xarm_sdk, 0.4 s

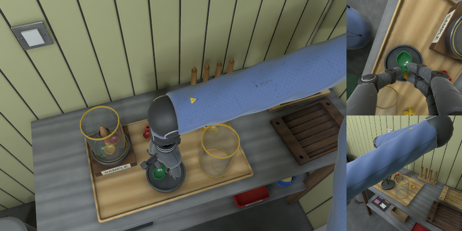R 450 -642 94, 5 -5 -100, 79 -61 6, 11, tips 0 -17 176, 15 17 178, -15 15 178. Base. Camera 332 -295 982, 13 -51 -85, -97 -23 -1
arm.set_servo_cartesian([450.3, -641.9, 93.9, 176.3, 0.5, 52.0])
arm.set_gripper_position(60)
arm.move_thumb(0.0, -17.3, 175.7)
arm.move_index(15.2, 16.8, 177.7)
arm.move_middle(-15.2, 15.0, 177.5)
base.move(0.0, 0.0, 0.0)

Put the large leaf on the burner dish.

arm.set_servo_cartesian([450.8, -642.1, 52.1, 176.1, 0.5, 52.0])
arm.set_gripper_position(0)
arm.move_thumb(0.0, -12.1, 173.7)
arm.move_index(15.2, 11.4, 175.9)
arm.move_middle(-15.2, 12.0, 176.3)
